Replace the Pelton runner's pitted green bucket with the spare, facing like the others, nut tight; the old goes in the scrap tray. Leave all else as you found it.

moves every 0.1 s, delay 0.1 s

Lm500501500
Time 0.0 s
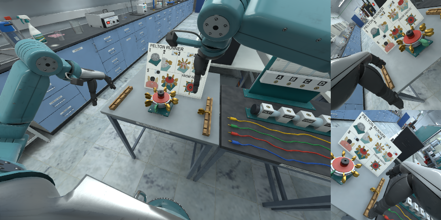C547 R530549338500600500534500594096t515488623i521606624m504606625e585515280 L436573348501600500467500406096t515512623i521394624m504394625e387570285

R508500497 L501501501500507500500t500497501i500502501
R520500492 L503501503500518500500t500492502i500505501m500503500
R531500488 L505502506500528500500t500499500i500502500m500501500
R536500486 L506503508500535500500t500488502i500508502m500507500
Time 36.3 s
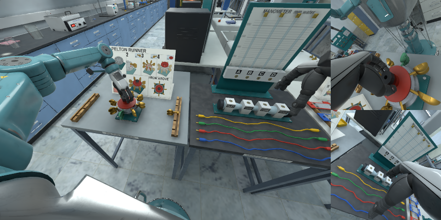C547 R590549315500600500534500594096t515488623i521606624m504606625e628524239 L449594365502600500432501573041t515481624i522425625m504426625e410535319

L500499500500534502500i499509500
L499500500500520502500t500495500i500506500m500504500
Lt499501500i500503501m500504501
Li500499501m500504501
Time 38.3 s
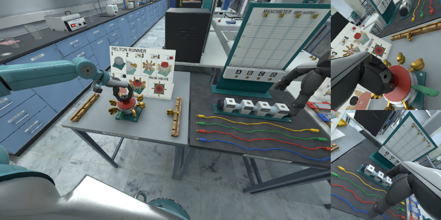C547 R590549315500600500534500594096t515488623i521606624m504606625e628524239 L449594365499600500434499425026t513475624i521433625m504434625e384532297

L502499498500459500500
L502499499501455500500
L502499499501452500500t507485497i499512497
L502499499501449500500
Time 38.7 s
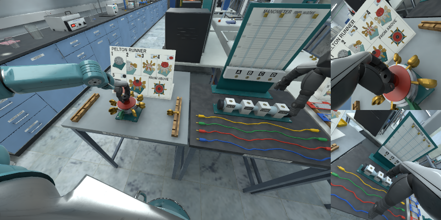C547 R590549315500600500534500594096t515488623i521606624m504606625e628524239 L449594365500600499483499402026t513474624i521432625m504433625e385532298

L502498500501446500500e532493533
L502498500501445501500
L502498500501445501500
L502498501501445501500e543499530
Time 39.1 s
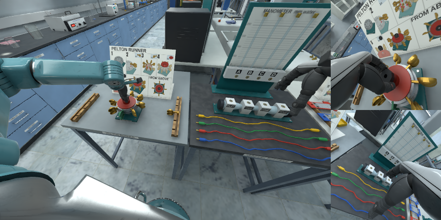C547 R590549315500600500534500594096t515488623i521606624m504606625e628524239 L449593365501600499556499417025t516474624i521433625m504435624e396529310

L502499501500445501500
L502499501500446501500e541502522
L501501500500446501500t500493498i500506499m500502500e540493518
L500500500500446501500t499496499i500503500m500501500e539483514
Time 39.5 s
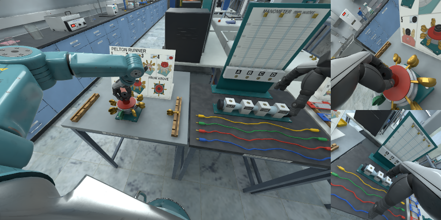C547 R590549315500600500534500594096t515488623i521606624m504606625e628524239 L449594365501600500600499491012t519466623i521439624m504438624e417529322

L500498500500453501500t498498500i500502500e533486510
L500498500500469501500t499500500i500501500m500499501e520493505
L500499500500482500500t499501500i500501500m500498501e512495503
L500499501500487500500t500502500i500499500
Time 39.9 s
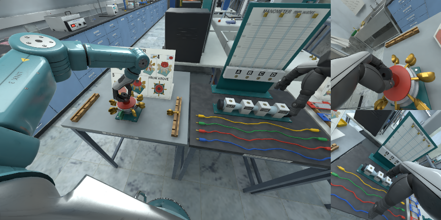C547 R590549315500600500534500594096t515488623i521606624m504606625e628524239 L449593365500600500593500538015t517468624i521439625m504438624e426525325

L500500500500488500500t499500500i500501500m500500501
L500501500500488500500t499500500
L500500500500488500500i500501500
L501501499499488500500e509495501
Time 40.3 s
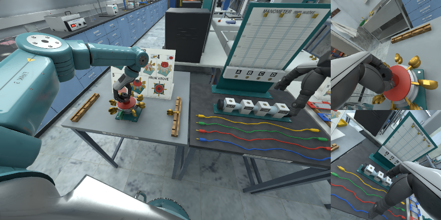C547 R590549315500600500534500594096t515488623i521606624m504606625e628524239 L449593365500600500583500556017t516470624i521439625m504437626e429526326

L501500499500489500500e518480502
L500497501501492500500t500500501i500500501e514478499
L499495501m500499500
hold
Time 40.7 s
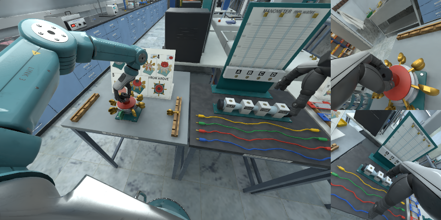C547 R590549315500600500534500594096t515488623i521606624m504606625e628524239 L449592365500600500576499565018t516471625i521438626m504437625e433520326

L499499500
hold
hold
L500502500
L500503500
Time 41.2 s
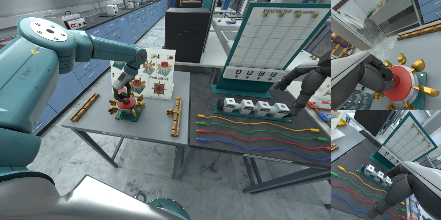C547 R590549315500600500534500594096t515488623i521606624m504606625e628524239 L449592365500600500576500565019t516471625i521438626m504437625e433519326

L500502500t500500499
hold
hold
L500500500
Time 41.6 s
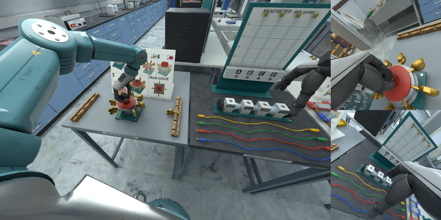C547 R590549315500600500534500594096t515488623i521606624m504606625e628524239 L449593365500600500576500565019t516471624i521438626m504437625e433520326

Lt500499500
Lt500500501i500499500
Lt500504501i500495500m500496500
Lt500508500i500490500m500491500
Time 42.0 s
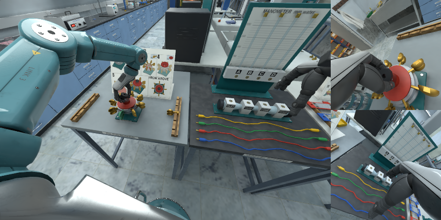C547 R590549315500600500534500594096t515488623i521606624m504606625e628524239 L449593365500600500576500565019t515472625i521437626m504436625e433520326

Lt500508500i500490500m500490500
hold
hold
hold
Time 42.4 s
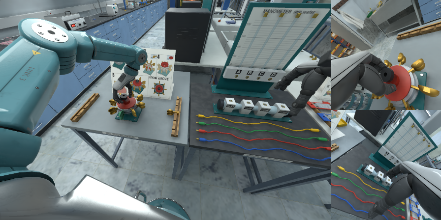C547 R590549315500600500534500594096t515488623i521606624m504606625e628524239 L449593365500600500576500565038t515480625i521427626m504426625e433520326

hold
hold
hold
L500500500500511500500t500501500i500499500
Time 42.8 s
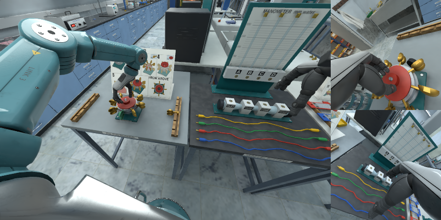C547 R590549315500600500534500594096t515488623i521606624m504606625e628524239 L449593365500600500576500565039t515480625i521426626m504426625e433520326

L500500500500532500500
L499500500500548500500
L500500499500554500500e472493492
L500501499500554500500e465502491
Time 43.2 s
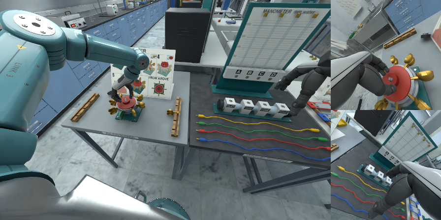C547 R590549315500600500534500594096t515488623i521606624m504606625e628524239 L449593365500600500598500521040t515481625i521426626m504426625e429516324

L500501500500554500500e458508488
L500499501500547500500t500494500i500507500m500505500e462509488
L500500500500535500500
L501501500500522500500t500494500i500507500m500505500
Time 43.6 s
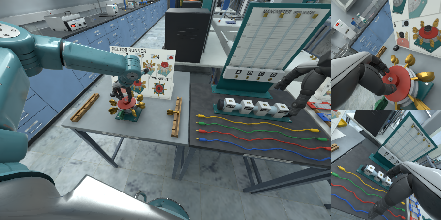C547 R590549315500600500534500594096t515488623i521606624m504606625e628524239 L449593365500600500587500452034t515478625i521429626m504428626e414519320

Lt500498500i500503500
L500500500t500495499i500505499m500502500
Lt500498500i500501500m500502500
Lt500496499i500503499m500502499
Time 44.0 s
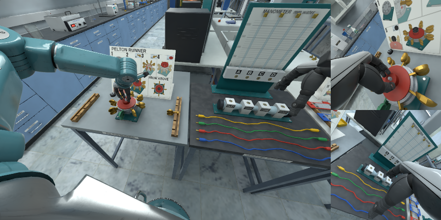C547 R590549315500600500534500594096t515488623i521606624m504606625e628524239 L449593365500600500580500440024t515473624i521435625m504432625e410519318

L500500500500497500500t500499500i500499500m500502500
L500500500500481500500
L500500500500464500500
L500500501500455500500t500501500
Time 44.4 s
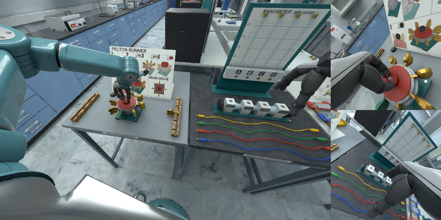C547 R590549315500600500534500594096t515488623i521606624m504606625e628524239 L449593365500600500593500463021t516471624i521435625m504434625e415520320

L500500500500454500500e528506512
L500500500500454500500
L500499500500456501500
L500500500500468501500
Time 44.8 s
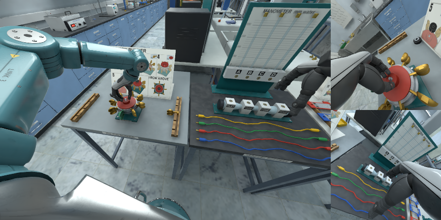C547 R590549315500600500534500594096t515488623i521606624m504606625e628524239 L449593365500600500598500521022t515472624i521435625m504434625e423522324

L500500500500480500500
L500500500500486500500
L500500500500488500500
L500500500500488500500
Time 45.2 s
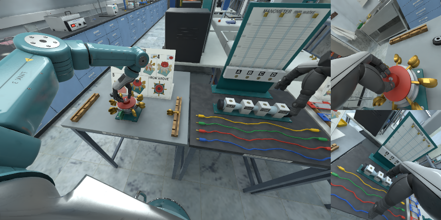C547 R590549315500600500534500594096t515488623i521606624m504606625e628524239 L449593365500600500586500552022t515472624i521435625m504434625e428526326

L501501499500488500500e508497502
L501501499499488500500e517480500
L500498501500491500500e518475499
L499495502
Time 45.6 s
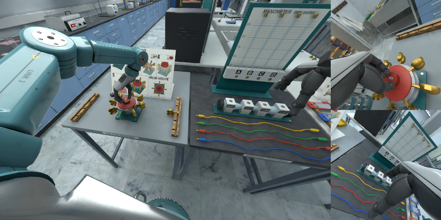C547 R590549315500600500534500594096t515488623i521606624m504606625e628524239 L450593365500600499577500564022t515472624i521435625m504434625e432523326

hold
L499499500
hold
hold
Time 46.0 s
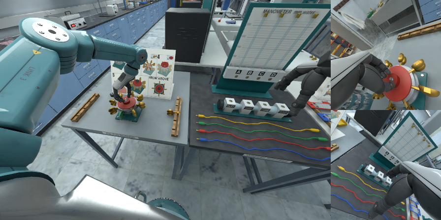C547 R590549315500600500534500594096t515488623i521606624m504606625e628524239 L449592365500600500576500565022t515472624i521435625m504434625e434520326

L500501500
L500503500
hold
L500501500
hold
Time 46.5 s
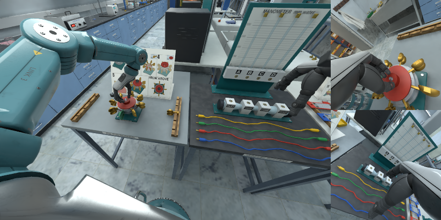C547 R590549315500600500534500594096t515488623i521606624m504606625e628524239 L449593365500600500576500565022t515472624i521435625m504434625e434520326

hold
Lt500506500i500494500m500494500
Lt500508500i500492500m500492500
Li500493500
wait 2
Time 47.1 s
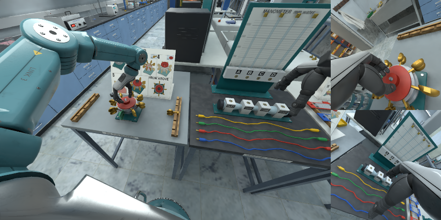C547 R590549315500600500534500594096t515488623i521606624m504606625e628524239 L449593365500600500576500565036t515479624i521428625m504427625e434520326

hold
L500500500501512500500t500501500i500499500m500499500
L500500500500532500500
L500500500500548500500
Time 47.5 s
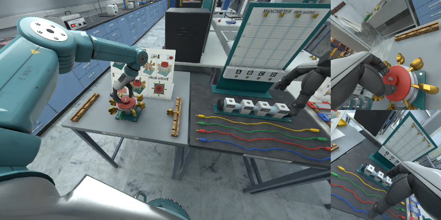C547 R590549315500600500534500594096t515488623i521606624m504606625e628524239 L449593365500600500588500548039t515480624i521426626m504426625e432518325

L500500500500554500500e471493492
L500501499500554500500e463501490
L500501500500554499500e458508488
L501500500500547500500t500495500i500506500m500505500e461511488
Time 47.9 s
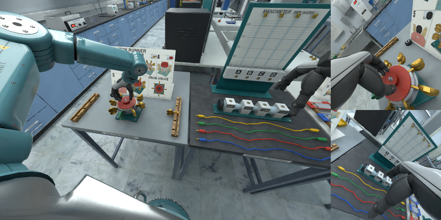C547 R590549315500600500534500594096t515488623i521606624m504606625e628524239 L449593365500600500598500482040t515480624i521426626m504426626e423516323

L500499500500535500500
L500500500500521500500i500506500m500505500e481506493
L500500500500509500500t500497500i500505500m500505500
Lt500497500
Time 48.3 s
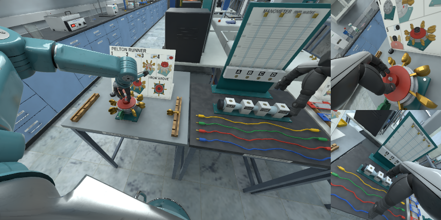C547 R590549315500600500534500594096t515488623i521606624m504606625e628524239 L449593365500600500580500440028t515475624i521433626m504432626e409520318

Lt500497500
Li500503499m500501499
L500500500500497500500i500500499m500501500
L500500501500481500500t500498500i500502500m500502500
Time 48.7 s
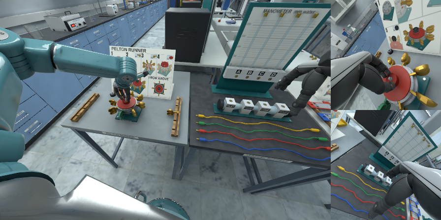C547 R590549315500600500534500594096t515488623i521606624m504606625e628524239 L449593365500600500581500441022t516473624i521436625m504435625e410520318

L500500501500464500500t500493498i500504499m500503499
L500500500500455500500t500499500i500499500m500499500
L500500500500454500500e528506512
L500500500500454500500m500498501
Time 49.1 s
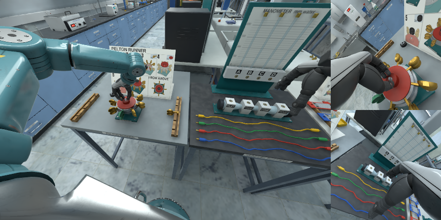C547 R590549315500600500534500594096t515488623i521606624m504606625e628524239 L449593365500600500599500488018t516470624i521437625m504436625e417522322

L500500500500456501500
L500500500500466501500
L500500500500477500500e512502504
L500500499500483500500
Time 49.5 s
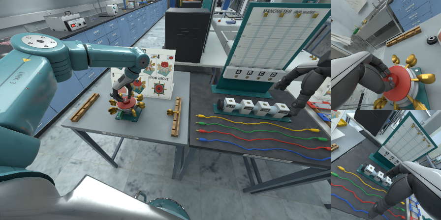C547 R590549315500600500534500594096t515488623i521606624m504606625e628524239 L449593365500600500589500545022t515471624i521435625m504434626e427526325

L500499500500485500500e509497502
L501501500500485500500e512493502
L500500500500487500500e516483501
L499497500500492500500
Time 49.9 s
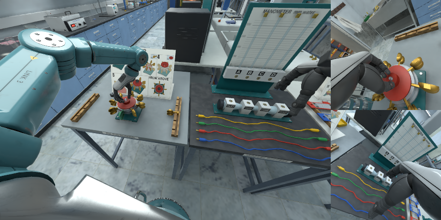C547 R590549315500600500534500594096t515488623i521606624m504606625e628524239 L450594365500600499577500563022t515471624i521435625m504434626e432522326

L499495501e504490498
hold
hold
hold
